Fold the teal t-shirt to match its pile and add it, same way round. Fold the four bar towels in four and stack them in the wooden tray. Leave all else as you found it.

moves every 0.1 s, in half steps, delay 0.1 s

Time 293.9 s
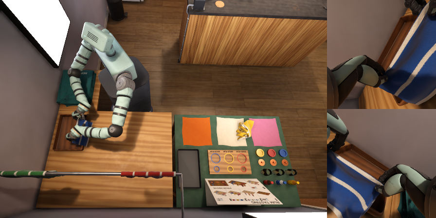C568 R347844362498597476400500508001t514534603i518548605m504548604e344798440 L344844321498597476600500493000t513464602i517452605m503452604e438779324

R493498503 L495498504
R485500504500498500500 L488500504500498500500
R477502505500496500500 L482502504500496500500
R469506505500496500500 L477504505500496500500
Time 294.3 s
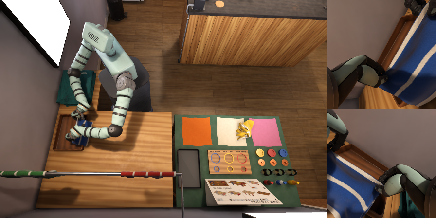C568 R345844362498597476400500507001t514534603i518548605m504548604e343798441 L342844321498597476600500494000t513464602i517452605m503452604e437779324

R467508506498496499500 L477506505500496500500
R469508505497494500500 L477508505499496502500
R470508504499494502500 L478510504499496502500
R470510504500496500500 L478510504500496500500
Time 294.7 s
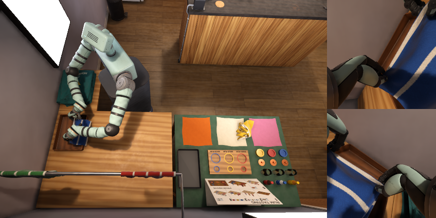C568 R338847362499597476400500503001t514534603i518548605m504548604e340797443 L337847322499597476600500497000t513464602i517452605m503452604e431782326

R472510505500496500500 L476510503500496500500
R471512506500496500500 L475512504497496500500
R471514506 L475512504497496500500
R474514506498498499500 L475512504
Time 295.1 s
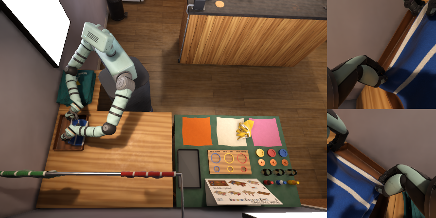C568 R331850363500597476400500500001t514534603i518548605m504548604e337797445 L331850322500597476600500500000t513464602i517452605m503452604e426784329

R475514504 L477516505501500498500
R475518504500500497500 L478518504500500497500
R475520504 L476518503
R478520504 L475518504
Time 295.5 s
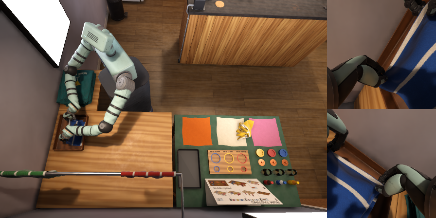C568 R325854363501597476400501499001t514534603i518548605m504548604e336797447 L326854322501597476600499500000t513464602i517452605m503452604e419787332

R478520504498500499500 L478520504498500499500
R478520504500500497500 L478520504500500497500
R478520504 L478520504
R478520504500500497500 L479520502498500499500
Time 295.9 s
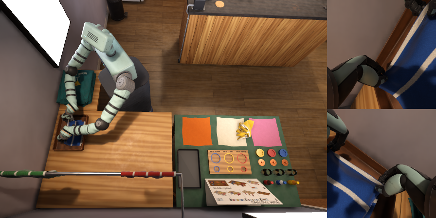C568 R320860363503597476400503499001t514534603i518548605m504548604e337798447 L320860322503597476600497500000t513464602i517452605m503452604e412790338

R480522503 L480520503498500499500
R482522504 L480520503500500497500
R485516504498500499500 L486516502
R489510502500500497500 L490510503
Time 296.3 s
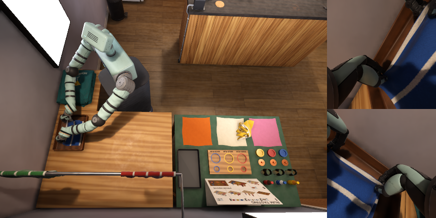C568 R316865363504597476400504499001t514534603i518548605m504548604e338799446 L316865322505597476600495500000t513464602i517452605m503452604e404793345

R496504502 L498504503
hold
R502496504
hold
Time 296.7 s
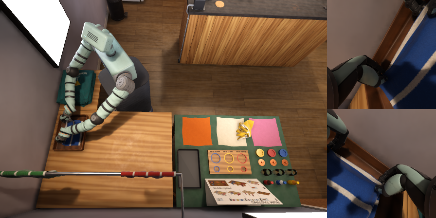C568 R314867363505597476400505499001t514534603i518548605m504548604e339799445 L315867322505597476600495500000t513464602i517452605m503452604e401794349

L502496504
hold
Rt501516493i499488495m500495498 Lt501488495i500510496m500504498
R500496503t501517493i499487495 L500494503
R498496503t501515494i499488496 Lt501490496i499509497
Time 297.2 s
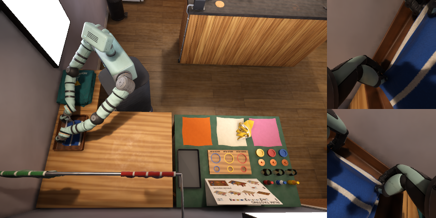C568 R314867363505597476400505499001t514534603i518548605m504548604e339799445 L314867322505597476600495500000t514464602i518452605m503452604e401794349

R498496503t500507498i500493498m500498499 L499494504t500496499i499505499m501501500
R498496503t499496501i500501500m500503501 L498496503t499506501i499498500m500497501
R498496503t499492501i501504500m500504501 Lt499509502i500496500m500495501
R498496503t499489501i500506500m500506500 L499494504t499512502i500493501m500493501
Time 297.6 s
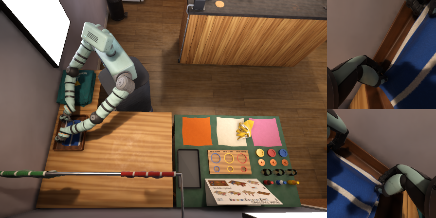C568 R314867363505597476400505499002t514534603i517549605m504549605e339799445 L314867322505597476600495500001t513466603i518452605m504452605e400794350

R498496503t499492501m500504500 Lt500508501m500496500
R498496503t500495500i500504500m500504500 L500494503t500505500i500495500m500496500
R498496503t500497500i500503500 L499494504
R498496503t500496500i500504500m500504500 L499494504t500503500i500497500m500496500
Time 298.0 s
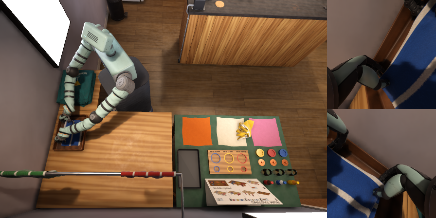C568 R313867363505597476400505499018t513524605i518554605m504555605e339799445 L313867322505597476600495500019t513476605i518445606m503445605e399794351

R498496503 L499494504t500503500i500497500
R499496502
hold
hold
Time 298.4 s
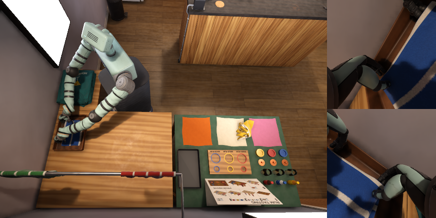C568 R312867363505597476400505499025t512520604i518558605m504558605e339799445 L312867322505597476600495500025t513479604i518442605m503442605e398794353

hold
hold
R495492504499500502500 L497490505
R488486504499500504500 L490486503500500503500
R488478504500500507500e492486497 L492478504500500507500
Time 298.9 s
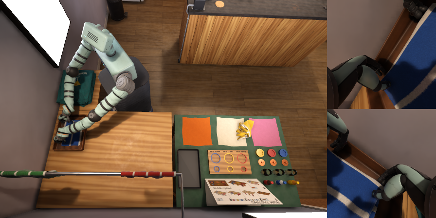C568 R311866363504597476400504499026t512520604i518558605m504559605e339799445 L311866322504597476600496500026t513480604i518441605m503442605e397794354

R493470503500500510500t500499500i500501500m500501500 L497470505499500509500t500501500m500499500
R499466502500500510500 L502466504500500510500
R503464502501500508500 L505464503500500510500i500499500
R508464503503500507500 L509462504501500508500t500501500
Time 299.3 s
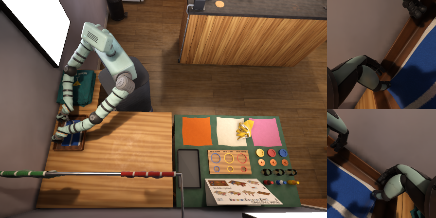C568 R309860363498597476400498499027t512520604i518559605m504559605e337796445 L309860322498597476600502500027t512480604i518441605m503441605e400792349

R509464504501500506500t500499500i500501500m500501500 L512464504t500501500i500499500m500499500
R512464504502500504500 L515464503502500504500
R516466502502500504500 L518464503504500505500t500501500i500499500e525480471
R519468501502500504500 L520466502
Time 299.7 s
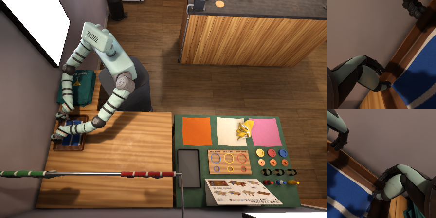C568 R311853363494597477400494499029t512519604i518560605m504560605e335794446 L312853322494597477600507501029t512481604i518440605m503440605e406789341

R519470504502500504500t500498500i500501500m500501500 L520468502503500502500t500502500i500499500m500499500
R519472504502500504500 L521472505503500502500i500499500
R519472504503500502500i500502500m500502500 L519472504502500504500t500502500i500498500m500498500
R520472502503500502500e499488492 L520472502502500504500
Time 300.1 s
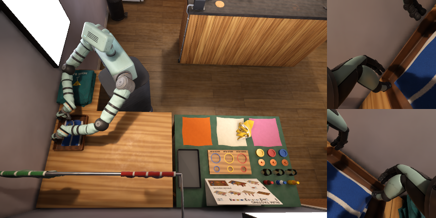C568 R315847363491597479400490499031t512517604i518561605m504561605e334793446 L316847322491597479600509501031t512483604i518439605m503439605e413785335

R522472503t501498500i500502500m500502500 L522472503t500502500i500498500m500498500
R525474503500500503500 L525474503502500501500
R525474503500500503500t500498500i500502500m500502500 L527474504503500502500t501502500i500498500m500498500
R527476504503502502500 L527476504502502504500i500499500
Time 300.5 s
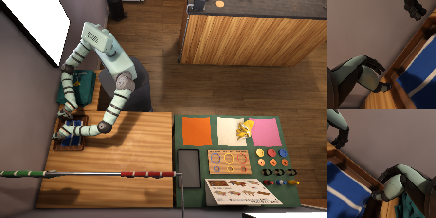C568 R320842363489597480401489499035t513516604i518563605m503563605e334791445 L320842322489597481599511501035t512484604i518437605m503437605e419783331

R528478502t500498500i500502500m500502500 L528478502t500502500i500498500m500498500
R530478502500500503500m500501500 L530478502502500501500i500499500
R530478502500500503500t500498500m500501500 L530478502503500502500t500502500i500499500
R525484503 L525484503t500501500
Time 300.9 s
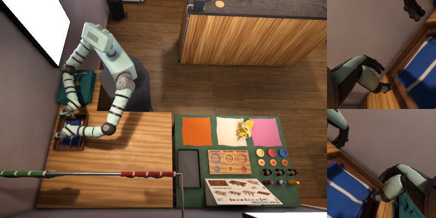C568 R326837363487597482401487499038t513514604i518565605m503565605e335791444 L327837322487597482599513501039t513486604i518435605m503435605e426781327

R519488504502500501500 L519488504
hold
hold
hold
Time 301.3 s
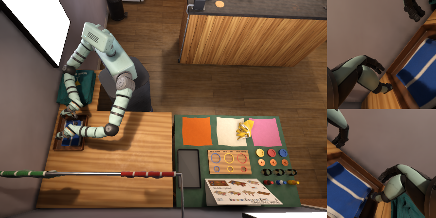C568 R330835363486598482401486499039t512513604i518565605m503566605e337792443 L330836322486598482599514500040t513487604i518435605m503435605e431780326

B500500504
L502496504 B500500517
B501501535
B502501550
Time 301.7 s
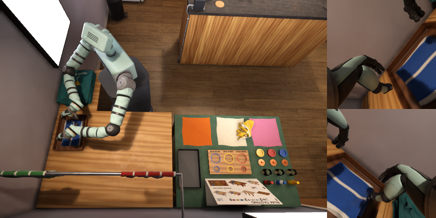C568 R332836360487598482401486496039t512513604i518565605m503566605e337792441 L334836319487598482599514504040t513487604i518435605m503435605e433780326

B502502559
B501502563
B501501560
B501501552
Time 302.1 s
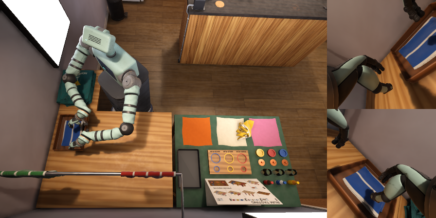C568 R353836341491598480404486476040t512513604i518565605m503566605e341792420 L363836302491598480596514524040t513487604i518435605m503435605e460780329

B501501539
B501501521
hold
hold
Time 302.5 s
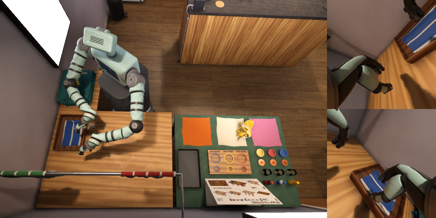C568 R362835336492598479406486469040t512513604i518565605m503566605e344792414 L375835297492598479594514531040t513487604i518435605m503435605e469780331

hold
R502496504
hold
hold
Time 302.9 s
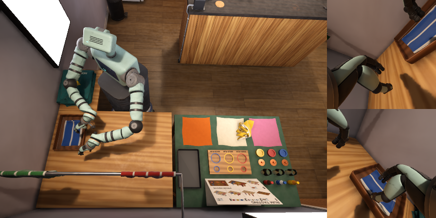C568 R362836336493598479406486469040t512513604i518565605m503566605e344792414 L374836297493598479594514531040t513487604i518435605m503435605e469780331

hold
hold
hold
R499488504e503490500 L500488503e498498503
R500474503e504476501 L500474503e498490506
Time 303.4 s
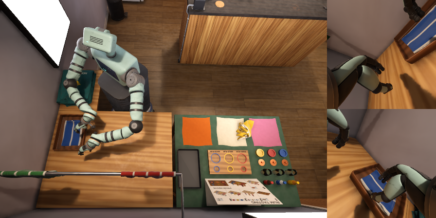C568 R362835336493598479406486469040t512513604i518565605m503566605e344791414 L374835297493598479594514531040t513487604i518435605m503435605e470779331

R502460504e508460503 L499460504e499480509
R501452506e508452503 L501452506e497472510
R499444504e507448505 L502444504e499464509
R499450504e508450503 L499450504e496466509
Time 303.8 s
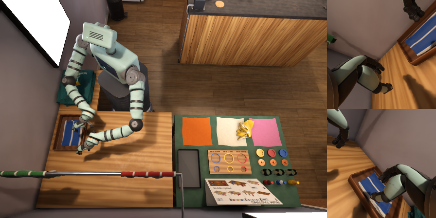C568 R362826336492597479406486469040t512513604i518565605m503566605e345784414 L375826297492598479594514531040t513487604i518435605m503435605e470775333

R500456503e508452503 L499456504e494466508
R500460503e506454502 L499458502e495466507
R499462504e506458502 L499462502e495470507
R499462504e506458502 L500462503e495470507
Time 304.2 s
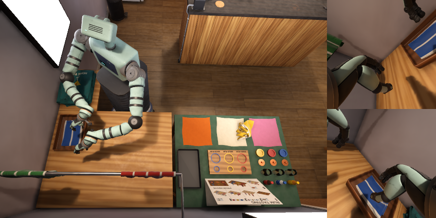C568 R362817336492598479406486469040t512513604i518565605m503566605e346773415 L375817297493598479594514531040t513487604i518435605m503435605e469767334

R500458503e506456502 L499458504e495468507
R500458503e506458502 L499460504e495468507
R499462504e506460502 L500462503e495470507
R499460504e504458501 L500460503e495468507
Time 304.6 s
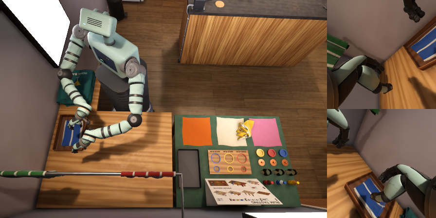C568 R362808336493598479406486469040t512513604i518565605m503566605e347764415 L375808297493598479594514531040t513487604i518435605m503435605e469760336

R500460503e504456501 L499460504e497470505
R500466503e504460501 L499466504e495476507
R499478504e504470501 L500478503e495484507
R499490504 Le495496504
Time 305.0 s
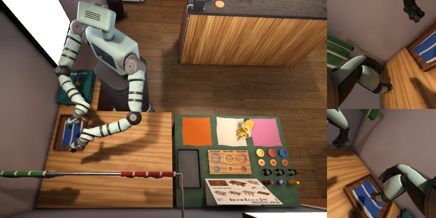C568 R362801336492598479406486469040t512513604i518565605m503566605e347755416 L374801297493598479594514531040t513487604i518435605m503435605e469753337

L499498504
hold
hold
hold
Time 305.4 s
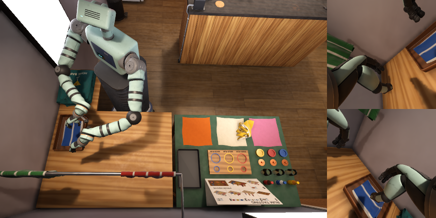C568 R362801336493598479406486469040t512513604i518565605m503566605e348754416 L374801297493598479594514531040t513487604i518435605m503435605e469753337

R494484505500498500500 L503476502500494503500
R489472509499494502500t500499500i500501500m500501500 L506456502501488506500t500501500i500499500m500499500
R482462512499490504500 L508434503503480507500
R476452513499488504500t500499500i500501500m500501500 L510418500503474510500i500498500m500499500
